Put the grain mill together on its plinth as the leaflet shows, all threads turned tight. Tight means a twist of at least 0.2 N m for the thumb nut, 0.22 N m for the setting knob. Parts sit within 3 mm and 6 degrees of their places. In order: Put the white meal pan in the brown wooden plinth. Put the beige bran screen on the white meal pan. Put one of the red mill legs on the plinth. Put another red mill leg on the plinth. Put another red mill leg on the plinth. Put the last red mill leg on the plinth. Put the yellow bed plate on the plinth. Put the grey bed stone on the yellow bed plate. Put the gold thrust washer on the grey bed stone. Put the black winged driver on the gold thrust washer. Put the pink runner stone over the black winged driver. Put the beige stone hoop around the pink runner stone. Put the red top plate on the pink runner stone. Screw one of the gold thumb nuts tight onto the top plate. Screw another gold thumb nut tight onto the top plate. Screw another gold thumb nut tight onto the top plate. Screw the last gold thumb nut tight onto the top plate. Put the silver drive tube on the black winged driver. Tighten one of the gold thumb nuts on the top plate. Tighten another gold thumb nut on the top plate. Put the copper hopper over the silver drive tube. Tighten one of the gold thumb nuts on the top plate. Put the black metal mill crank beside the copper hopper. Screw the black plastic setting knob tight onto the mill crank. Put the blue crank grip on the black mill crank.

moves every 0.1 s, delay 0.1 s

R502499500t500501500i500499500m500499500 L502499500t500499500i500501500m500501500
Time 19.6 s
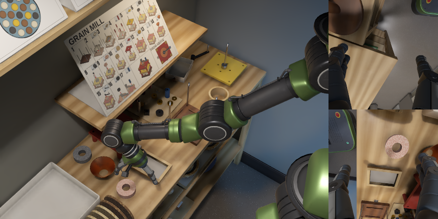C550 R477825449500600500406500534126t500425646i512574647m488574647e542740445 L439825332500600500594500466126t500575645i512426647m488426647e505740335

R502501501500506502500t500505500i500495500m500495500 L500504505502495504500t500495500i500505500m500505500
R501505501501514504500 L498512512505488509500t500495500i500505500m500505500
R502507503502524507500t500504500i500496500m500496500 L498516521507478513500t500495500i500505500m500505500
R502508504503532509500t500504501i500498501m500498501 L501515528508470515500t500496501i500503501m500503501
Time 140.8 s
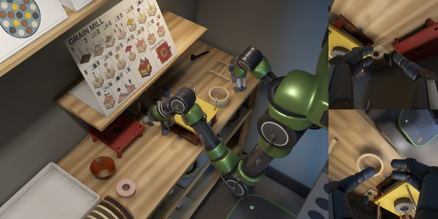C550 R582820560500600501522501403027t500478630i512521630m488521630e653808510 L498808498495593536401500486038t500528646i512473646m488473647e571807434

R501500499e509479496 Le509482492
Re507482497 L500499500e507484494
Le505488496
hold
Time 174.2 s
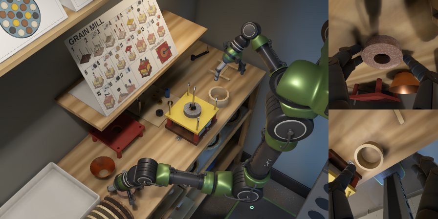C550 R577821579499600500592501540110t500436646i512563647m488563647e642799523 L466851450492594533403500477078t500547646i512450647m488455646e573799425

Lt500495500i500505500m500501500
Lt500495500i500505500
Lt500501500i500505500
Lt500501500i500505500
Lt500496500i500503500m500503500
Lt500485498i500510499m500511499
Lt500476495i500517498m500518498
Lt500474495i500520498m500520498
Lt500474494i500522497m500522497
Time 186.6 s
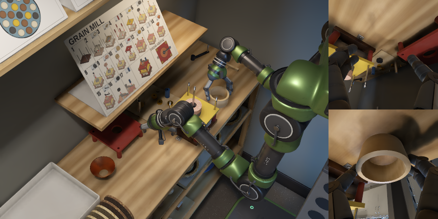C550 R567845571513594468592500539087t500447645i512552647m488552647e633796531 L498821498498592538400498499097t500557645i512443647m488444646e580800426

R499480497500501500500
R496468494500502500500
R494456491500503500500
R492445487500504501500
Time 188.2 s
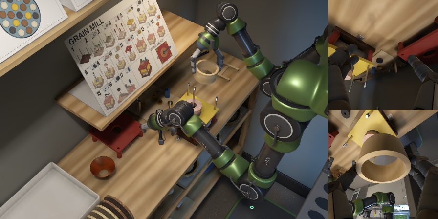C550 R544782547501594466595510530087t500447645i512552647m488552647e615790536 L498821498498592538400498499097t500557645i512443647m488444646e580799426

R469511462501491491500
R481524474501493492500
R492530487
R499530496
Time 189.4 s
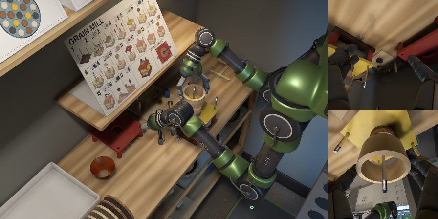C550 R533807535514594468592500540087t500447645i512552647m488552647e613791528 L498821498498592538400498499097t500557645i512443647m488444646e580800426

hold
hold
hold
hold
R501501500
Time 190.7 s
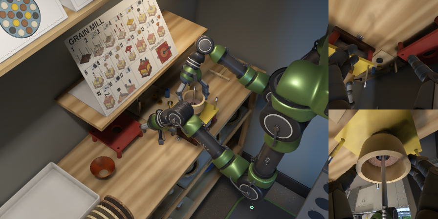C550 R533814535513594468592500540087t500447645i512552647m488552647e616792527 L498821498498592538400498499097t500557645i512443647m488444646e580800426

hold
R501510500
R501521500
R501527500
R501523500
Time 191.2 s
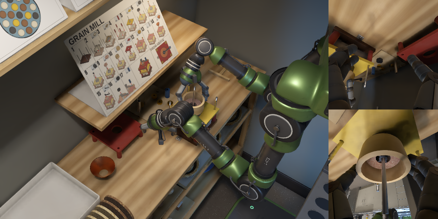C550 R533817535513594468592500540087t500447645i512552647m488552647e617793526 L498821498498592538400498499097t500557645i512443647m488444646e580800426

R501515500
hold
hold
hold
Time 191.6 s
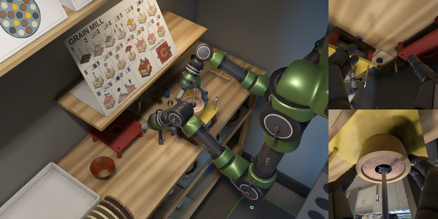C550 R533824535513594468592500540087t500447645i512552647m488552647e619793526 L498821498498592538400498499097t500557645i512443647m488444646e580799426

hold
hold
hold
hold
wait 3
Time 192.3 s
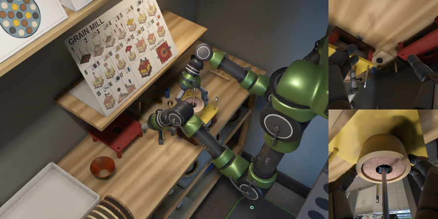C550 R533824535514594468592500540087t500447645i512552647m488552647e619793526 L498821498498592538400498499097t500557645i512443647m488444646e580799426

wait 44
R501499500
hold
hold
hold
R501500499500500500500t500511500i500490500m500490500 L488503506501498501500
Rt500502500i500498500m500498500 L474507513502496501500
Rt500499500i500501500m500501500 L459512521503494502500
Rt500498500i500503500m500503500 L452515525503493502500
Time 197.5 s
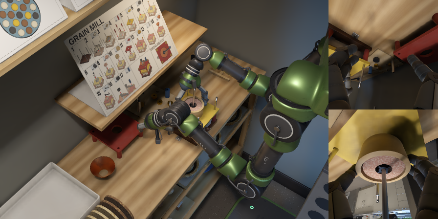C550 R533824535514594468592500540089t500446645i512552646m488552647e619793526 L493822500497592540400498497097t500557645i512443647m488444646e578799428

Rt500497500i500504500m500504500 L450517527503493502500
R501497500t500494500i500506500m500506500 L452517526503493502500
R502486500 L462516522
R503473501500501501500t500506500i500495500m500495500 L473513517501497501500
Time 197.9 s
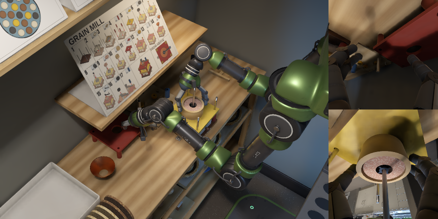C550 R533823535514594468592500540099t500441645i512558647m488557647e619793526 L476828509492590542401496489097t500557645i512443647m488444646e567797436

R507466512502504504500t500513500i500488500m500488500 L486509511
R513465524504507507500t500513500i500488500m500488500 L494504505
R523471537505508508500t500513500i500488500m500488500
R531478545506508508500t500511500i500488500m500489500
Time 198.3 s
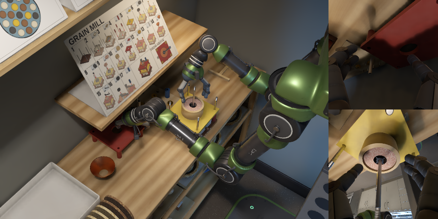C550 R535813540507595470594504535078t500452645i512547647m488547647e619793527 L470831513491590542401496488097t500557645i512443647m488444646e562795440

R537486549506506507500t500505500i500496500m500496500
R540493550507504506500t500502500i500498500m500498500
R539499551508501504500t500503500i500497500m500497500
R537506551509499502500t500511499i500492499m500492499
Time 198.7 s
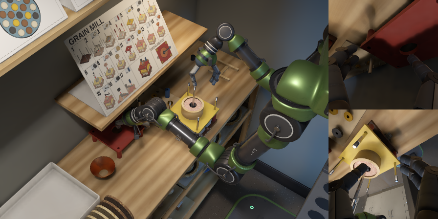C550 R547808556497597477595510529063t500460645i512540647m488540647e626795529 L470831513491590542401496487097t500557645i512443647m488444646e562795440

R534513552511497500500t500503500i500498500m500498500
R532519551511495499500t500498500i500499500m500499500
R529523549512494498500
R525524546511494498500i500501500
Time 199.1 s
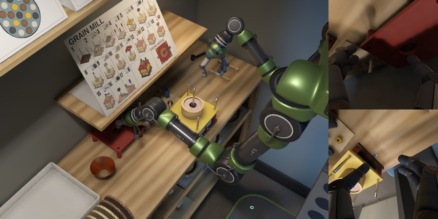C550 R558813574497599488594507533056t500463645i512536646m488536646e631796531 L470831513491590542401496487097t500557645i512443647m488444646e562795440

R520521538510495498500
R515516528508496498500
R509510516
hold
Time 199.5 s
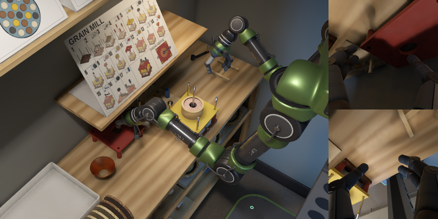C550 R565820587499600499592501539058t500462645i512537646m488536646e633796533 L470831513491590542401496487097t500557645i512443647m488444646e562795440

hold
R501499500
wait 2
L500505504
L499511509
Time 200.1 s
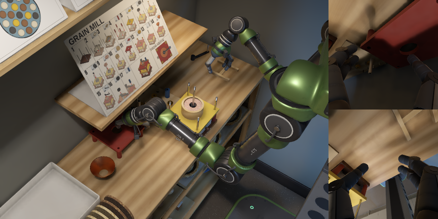C550 R565821588500600500592500540058t500462645i512537646m488536646e633796533 L470831513491590542401496487097t500557645i512443647m488444646e562795440

L499517510499499498500
L500519508498499497500
L500520505497500496500
L501517502497500496500
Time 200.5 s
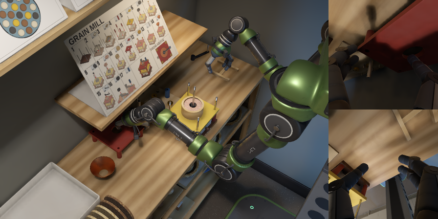C550 R565821588500600500592500540058t500462645i512537646m488536646e633796533 L470838516493591541401498487097t500557645i512443647m488444646e559794443

L501511500498500497500
hold
hold
Lt500495500i500504500m500505500
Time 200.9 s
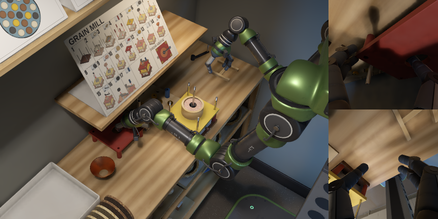C550 R565821588500600500592500540058t500462645i512537646m488536646e633796533 L470841517496592539401501487097t500557645i512443647m488444646e558794444

Lt500494500i500505500m500506500
Lt500494500i500505500m500506500
Lt500494500i500505500m500501500
Lt500499500i500505500m500499500
Lt500492501i500506501m500507501
Lt500478499i500516500m500519500
Lt500464495i500526499m500529498
Lt500462493i500529498m500530497
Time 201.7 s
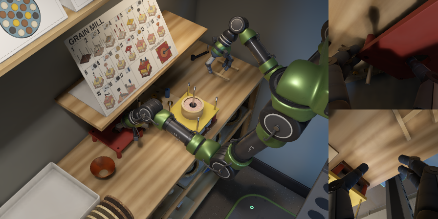C550 R565821588500600500592500540058t500462645i512537646m488536646e633796533 L470841516496592539401501487083t500549645i512449647m488449647e558794444

Lt500462492i500531497m500532496
L500499499500500500500
L500496500
Rt500504500i500496500m500496500 L501491499
Rt500512500i500488500m500488500 L505486498501500501500
L511481495502499502500
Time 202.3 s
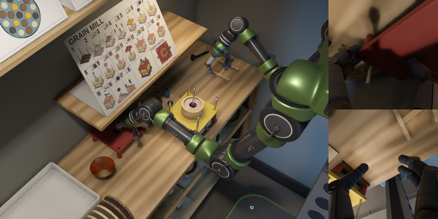C550 R565821588500600500592500540057t500462645i512536646m488536646e633796533 L470840517496592539401501487082t500548645i512449647m488449647e558793444

Rt500504500i500497500m500497500 L523474492502499502500
Rt500514496i500489497m500489497 L533465490502499503500
Rt500503500i500497500m500497500 L541456490501500502500
Rt500512497i500490498m500490498 L544450491500501501500
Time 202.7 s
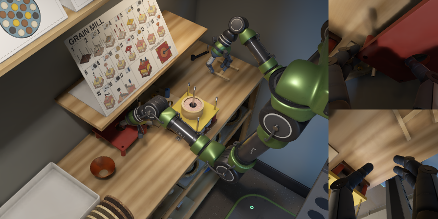C550 R565821588500600500592500540035t500474645i512526646m488526646e633796533 L476833515494591540401500486082t500548645i512449647m488450647e563796441

Rt500497502i500502501m500502501 L545446494499502499500
Rt500496502i500502501m500503501 L545445496
Rt500494502 L545445500499503499500
L547446503499503499500
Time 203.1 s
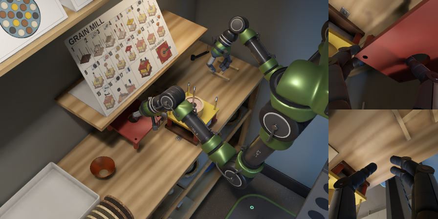C550 R565821588500600500592500540027t500478645i512522646m488522646e633796533 L490816512494591540401499487082t500548645i512449647m488450647e569797437

L549447506499503499500
L551450510499502499500
L554456515499502499500
L557462519
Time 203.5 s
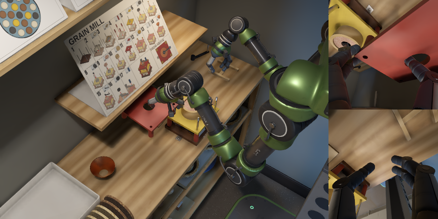C550 R565821588500600500592500540032t500475645i512524646m488524646e633796533 L506798514496592539401500490082t500548645i512449647m488450647e571797440

L559469524
L561475527500500499500
L562484530501499499500
L562491532501498500500
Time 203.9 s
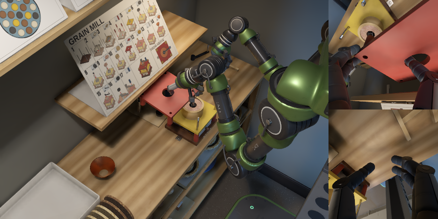C550 R565821588500600500592500540032t500475645i512524646m488524646e633796533 L525787522497592539400501490082t500548645i512449647m488450647e573796447

L559501531500497500500
L553509529500497500500
L537517520500497500500
L521523510
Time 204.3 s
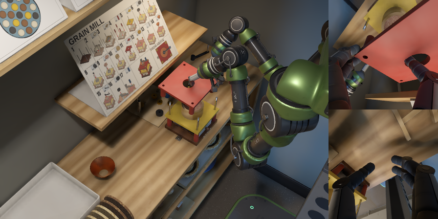C550 R565821588500600500592500540032t500475645i512524646m488524646e633796533 L545787533496592539401501487082t500548645i512449647m488450647e578795452

L509526503
L503524499500500500500
L501516498
hold
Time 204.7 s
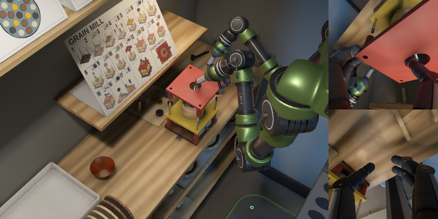C550 R565821588500600500592500540032t500475645i512524646m488524646e633796533 L550795536495592539401501485082t500548645i512449647m488450647e581796449

L500502499
hold
hold
hold
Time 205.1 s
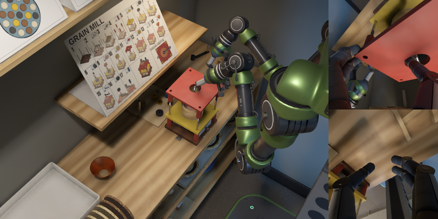C550 R565821588500600500592500540032t500475645i512524646m488524646e633796533 L550797536496592539401501486082t500548645i512449647m488450647e581796448

hold
R500499498
L500498498
R499499497
hold
R500499498
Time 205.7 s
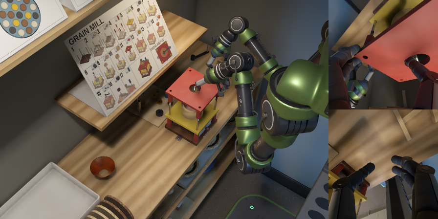C550 R565821588500600500592500540032t500475645i512524646m488524646e633796533 L550797536496592539401501486082t500548645i512449647m488450647e581796448

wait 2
L500499498499500501500
L500499498496500501500
L500501498494499500500
L500503499
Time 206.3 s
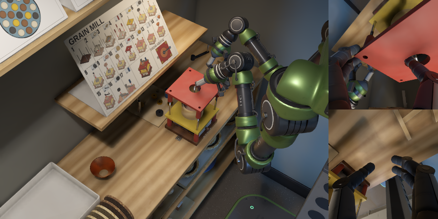C550 R565821588500600500592500540032t500475645i512524646m488524646e633796533 L550797535495593537401501486082t500548645i512449647m488450647e581796448

L500505499
L500506498
L501506498
L501506498
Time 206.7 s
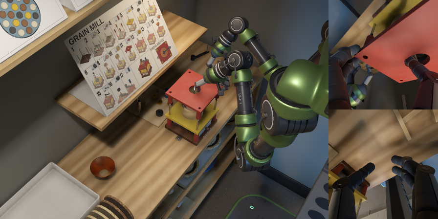C550 R565821588500600500592500540032t500475645i512524646m488524646e633796533 L550799536496594533401501485082t500548645i512449647m488450647e581796450

L501506499
L500506499
L500506499
L500506498
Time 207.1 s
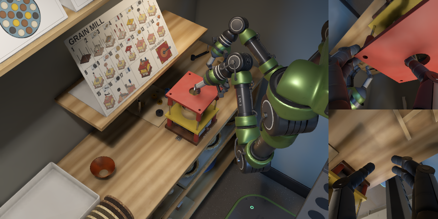C550 R565821588500600500592500540032t500475645i512524646m488524646e633796533 L550802535496594533401501485082t500548645i512449647m488450647e581796448

L500506498
L500506498
L501505498
hold
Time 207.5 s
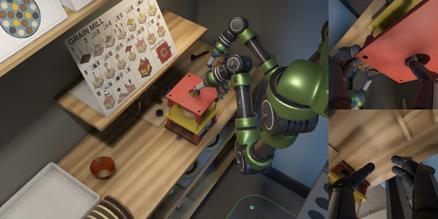C550 R565821588500600500592500540032t500475645i512524646m488524646e633796533 L550804535496594533401501485082t500548645i512449647m488450647e581797447

hold
L500499499
hold
hold
L500509499
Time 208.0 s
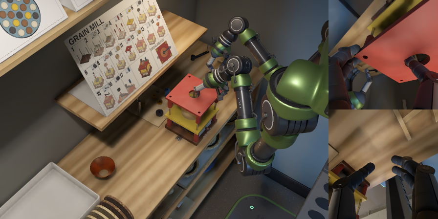C550 R565821588500600500592500540032t500475645i512524646m488524646e633796533 L550805535496594533401501485082t500548645i512449647m488450647e581797446

L500519499
L501528498
L500530498
L500526498
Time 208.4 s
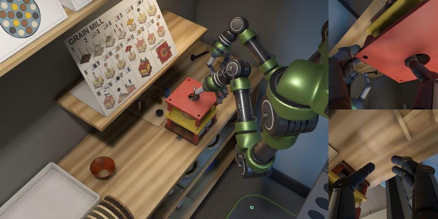C550 R565821588500600500592500540032t500475645i512524646m488524646e633796533 L550812535496594533401501485082t500548645i512449647m488450647e581797444

L500521499
L500512499
hold
hold
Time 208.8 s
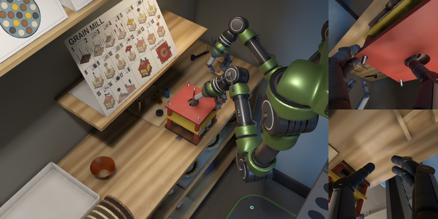C550 R565821588500600500592500540032t500475645i512524646m488524646e633796533 L550819535496594533401501485082t500548645i512449647m488450647e582798440

hold
R487505493497499505500 L501500498t500481499i500516500m500516500
R473513487493498511500 L502500499t500499500i500500501m500500501
R459520481489497517500 Lt500501500i500499500m500499500
R451525478487497519500 L501500499t500502500i500498500m500498500
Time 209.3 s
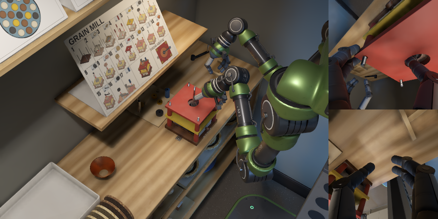C550 R561822586495600497591506540032t500475645i512524646m488524646e633796533 L550819535495594533401501485084t500549645i512448647m488449647e582798440

R447526476487497519500 Lt500503500i500497500m500497500
R445527475487498518500 L500498499t500506500i500496500m500496500
R443526475489500514500 L500488498t500506500i500496500m500496500
R442526475491502509500 L501478497t500495501i500504500m500504500
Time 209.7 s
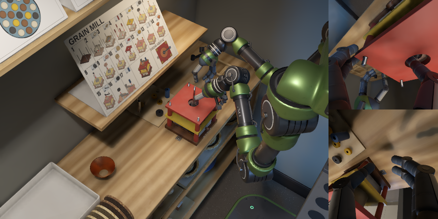C550 R544831579476595481586530541032t500475645i512524646m488524646e631795533 L550819535495594533401501485090t500552645i512444647m488445647e582798440

R440525476495504500500 L502471495501501500500t500488500i500511500m500511500
R440523479499506492500 L503472490501502499500t500488500i500512500m500511500
R446519485502507485500 L501473480t500489500i500512500m500511500
R455515490505508481500 L496475469t500489500i500512500m500511500
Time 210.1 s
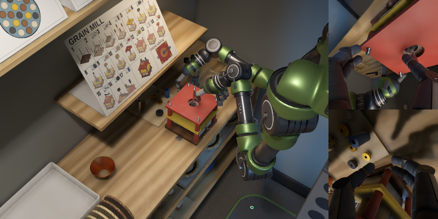C550 R524840571472593475587536535032t500475645i512524646m488524646e622792536 L551811534496594534401501485075t500544646i512452647m488452647e582798442

R467511495506508480500 L488480457500501499500t500495500i500512500m500512500
R476508498506508481500 L480486448t500495500i500505500m500505500
R484506500505507483500 L474495443i500505500m500505500
R489505500504506486500 L471503442t500493499i500505499m500505499
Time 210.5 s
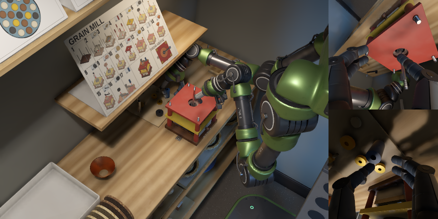C550 R511845569494598482596511527032t500475645i512524646m488524646e604783540 L546804520498594534401502487054t500535646i512464647m488464647e582799431

R494503499503504491500 L470511443500500501500t500482495i500514497m500514497
R497501499502502495500 L469517445t500496499i500503499m500503499
L469522446t500505501i500498501m500498501
L469526449499499501500
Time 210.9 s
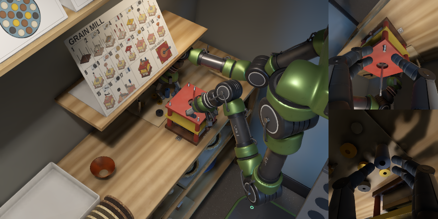C550 R509847569503599485597500523032t500475645i512524646m488524646e599780540 L537807503497594535401502487033t500523643i512473645m488473645e586800419

L470528452499498501500
L472528456
L476524464t500501500
L482518472500499501500
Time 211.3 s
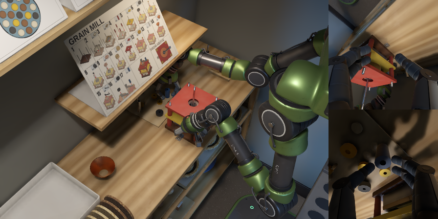C550 R509847569504599485597499523032t500475645i512524646m488524646e599779540 L526817485497594534401502486047t500532645i512468647m488468647e598797408

L490511483
L496505492
hold
hold
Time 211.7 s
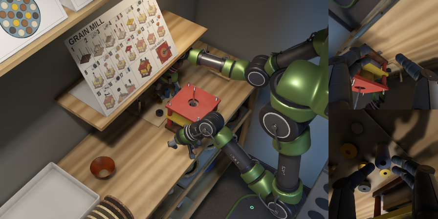C550 R509847569504599485597500523032t500475645i512524646m488524646e599779540 L522821479496594534401501485048t500533645i512468647m488468647e601797408

hold
hold
hold
R502500500 L501499501
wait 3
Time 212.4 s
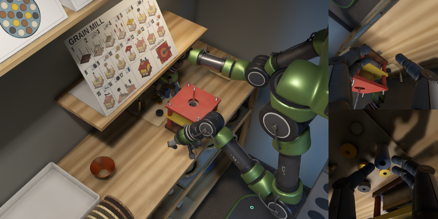C550 R509847569504599485597500523032t500475645i512524646m488524646e599779540 L522821480496594534401501485048t500533645i512468647m488468647e601797408

R503500491
R505502483
R507505478499500501500
R506507480t500504500i500496500m500496500
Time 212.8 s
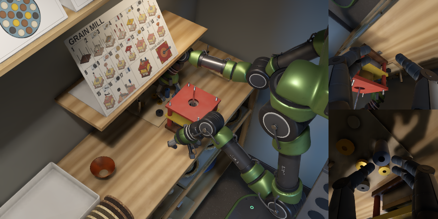C550 R510848566504599485597500523032t500475645i512524646m488524646e600781539 L522821480496594534401501485048t500533645i512468647m488468647e601797408

R504506487t500505500i500495500m500495500
R502503494t500505500m500495500
Rt500505500i500495500m500495500 L501500500
Rt500505500i500495500m500495500
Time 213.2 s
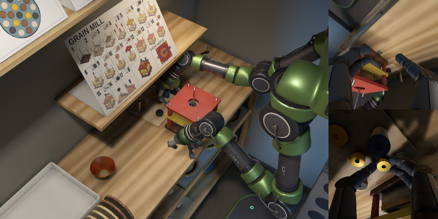C550 R511849562503599485597501523023t500480645i512519646m488520647e603783536 L522821480496594534401501485048t500533645i512468647m488468647e601797408

Rt500502500m500495500
Ri500499500m500499500
Rt500507497i500496498m500495498
Rt500513495i500492497m500492497
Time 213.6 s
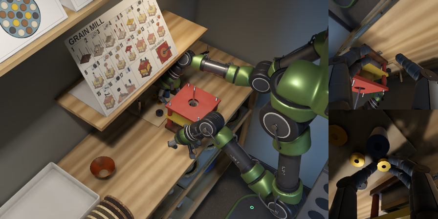C550 R511849562503599485597500523020t500481646i512518647m488517647e603783536 L522821480496594534401501485048t500533645i512468647m488468647e601797408

Rt500516493i500489496m500489495
R501499499t500514494
R501496499t500513495i500489496m500488495
R501492500 Lt500496500i500504500m500505500
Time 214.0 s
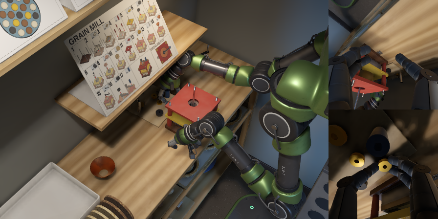C550 R511849562503599485597500523016t500484644i512517646m488517646e603783536 L522821480496594534401501485048t500533645i512468647m488468647e601797408

R503491505499500502500 Lt500495500i500505500
R506491511498500505500 Li500505500m500505500
R514493515497501509500 Lt500495500i500505500m500505500
R523493517496502512500 Lt500497499i500503499m500503499
